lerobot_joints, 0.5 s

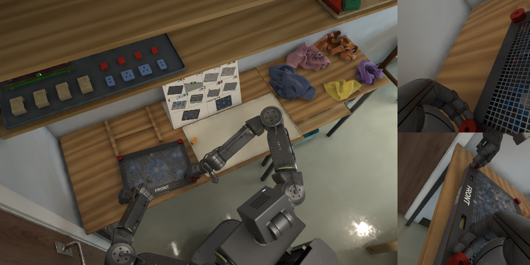R joints 104 41 -121 126 55 -39 52, 427 -51 53, -1 -1 -100, 64 77 -1, 22, tips 13 22 104, 20 55 105, 6 57 106, -8 34 55, -18 33 50. L joints 109 40 -128 105 58 -68 108, 564 226 52, -1 1 -100, -85 -53 0, 21, tips 13 -23 104, 20 -56 105, 5 -56 106, -8 -34 56, -18 -33 50. Torso joints 603. Base. Camera 126 281 1362, 31 -35 -88, -70 -71 4
{"right_j1.pos": 103.8, "right_j2.pos": 41.4, "right_j3.pos": -120.5, "right_j4.pos": 126.5, "right_j5.pos": 55.1, "right_j6.pos": -39.1, "right_j7.pos": 52.3, "right_grip.pos": 27, "right_thumb_x.pos": 12.9, "right_thumb_y.pos": 22.1, "right_thumb_z.pos": 104.2, "right_index_x.pos": 20.4, "right_index_y.pos": 55.5, "right_index_z.pos": 105.1, "right_middle_x.pos": 5.5, "right_middle_y.pos": 56.9, "right_middle_z.pos": 105.6, "right_ring_x.pos": -8.2, "right_ring_y.pos": 34.0, "right_ring_z.pos": 55.2, "right_little_x.pos": -18.0, "right_little_y.pos": 32.7, "right_little_z.pos": 49.9, "left_j1.pos": 108.6, "left_j2.pos": 39.8, "left_j3.pos": -128.3, "left_j4.pos": 105.1, "left_j5.pos": 57.7, "left_j6.pos": -68.2, "left_j7.pos": 107.9, "left_grip.pos": 26, "left_thumb_x.pos": 12.9, "left_thumb_y.pos": -22.9, "left_thumb_z.pos": 104.5, "left_index_x.pos": 20.1, "left_index_y.pos": -56.3, "left_index_z.pos": 105.1, "left_middle_x.pos": 5.0, "left_middle_y.pos": -56.4, "left_middle_z.pos": 105.6, "left_ring_x.pos": -8.4, "left_ring_y.pos": -33.6, "left_ring_z.pos": 55.6, "left_little_x.pos": -18.1, "left_little_y.pos": -33.0, "left_little_z.pos": 49.7, "t1.pos": 603.3, "forward.pos": 0.0, "left.pos": 0.0, "turn_left.pos": 0.0}

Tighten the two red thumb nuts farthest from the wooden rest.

{"right_j1.pos": 99.0, "right_j2.pos": 31.0, "right_j3.pos": -115.0, "right_j4.pos": 130.7, "right_j5.pos": 44.1, "right_j6.pos": -76.0, "right_j7.pos": 105.3, "right_grip.pos": 1, "right_thumb_x.pos": 15.8, "right_thumb_y.pos": 51.0, "right_thumb_z.pos": 91.9, "right_index_x.pos": 17.9, "right_index_y.pos": 40.4, "right_index_z.pos": 100.3, "right_middle_x.pos": 4.1, "right_middle_y.pos": 39.3, "right_middle_z.pos": 98.2, "right_ring_x.pos": -8.2, "right_ring_y.pos": 34.0, "right_ring_z.pos": 52.2, "right_little_x.pos": -16.9, "right_little_y.pos": 32.7, "right_little_z.pos": 46.9, "left_j1.pos": 105.8, "left_j2.pos": 54.6, "left_j3.pos": -124.5, "left_j4.pos": 101.4, "left_j5.pos": 79.0, "left_j6.pos": -32.5, "left_j7.pos": 24.8, "left_grip.pos": 2, "left_thumb_x.pos": 15.4, "left_thumb_y.pos": -53.0, "left_thumb_z.pos": 91.5, "left_index_x.pos": 17.8, "left_index_y.pos": -41.4, "left_index_z.pos": 99.5, "left_middle_x.pos": 4.2, "left_middle_y.pos": -40.9, "left_middle_z.pos": 97.7, "left_ring_x.pos": -8.3, "left_ring_y.pos": -33.6, "left_ring_z.pos": 51.1, "left_little_x.pos": -17.0, "left_little_y.pos": -33.1, "left_little_z.pos": 46.8, "t1.pos": 604.0, "forward.pos": -0.1, "left.pos": 0.0, "turn_left.pos": 0.0}
